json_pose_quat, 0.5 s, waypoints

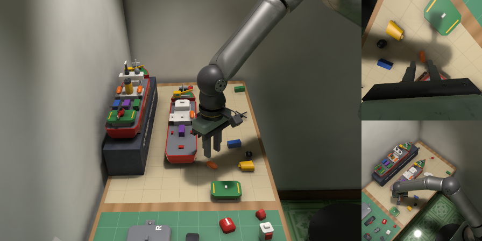R 625 127 64, 0 0 -100, 71 71 0, 30. Camera 660 850 649, 6 -83 -55, -100 -3 -6
{"arm": {"position": [0.625, 0.127, 0.064], "rotation": [0.001, 0.383, 0.924, -0.002], "gripper": 0.030}}

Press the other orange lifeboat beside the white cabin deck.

{"arm": {"position": [0.627, 0.127, 0.041], "rotation": [-0.001, 0.361, 0.932, 0.004]}}
